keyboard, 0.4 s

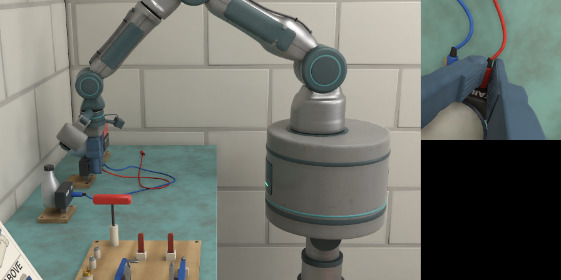R -322 500 1576, 0 100 9, -2 9 -100, 7. Base. Camera 552, 0 26 97, 100 0 0

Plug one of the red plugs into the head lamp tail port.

> a1 z15
